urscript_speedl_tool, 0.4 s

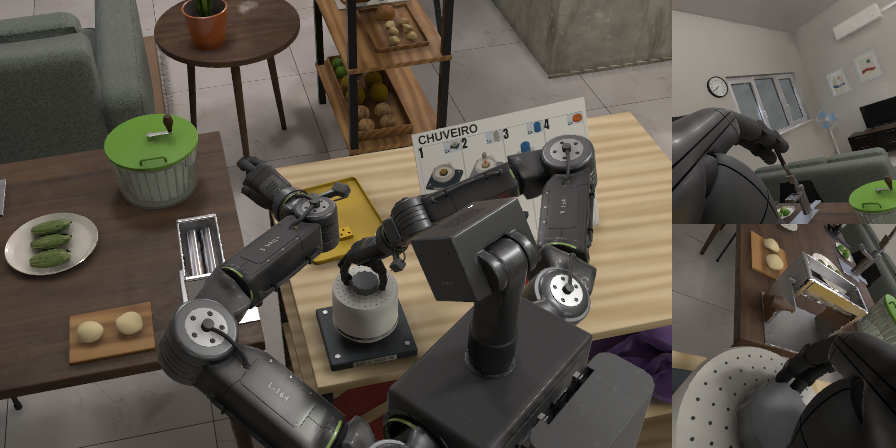R 17 1253 1242, 2 100 0, -94 2 35, 58, tips 12 4 104, 20 74 105, 5 75 105, -8 34 53, -18 33 49. L -155 970 1208, -24 67 71, 66 64 -38, 76, tips 13 5 104, 20 -84 105, 5 -83 105, -8 -33 56, -18 -33 50. Base. Camera 1412, -2 66 75, 100 3 0

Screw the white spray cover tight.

speedl(in_tool([-0.002, 0.003, 0.002, 0.01, -0.02, -1.82]), a=5) # right
rq_move(73) # right
set_thumb([0.000, 0.000, 0.000]) # right
set_index([0.000, 0.000, 0.000]) # right
set_middle([0.000, 0.000, 0.000]) # right
set_ring([0.000, 0.000, 0.004]) # right
set_little([-0.001, -0.001, 0.001]) # right
speedl(in_tool([-0.001, 0.000, 0.000, 0.00, 0.00, 0.00]), a=5) # left
rq_move(13) # left
set_thumb([0.000, 0.000, 0.000]) # left
set_index([0.000, 0.000, 0.000]) # left
set_middle([0.000, 0.000, 0.000]) # left
set_ring([0.000, 0.000, 0.000]) # left
set_little([0.000, 0.000, 0.000]) # left
set_base([0.000, 0.000, 0.000])
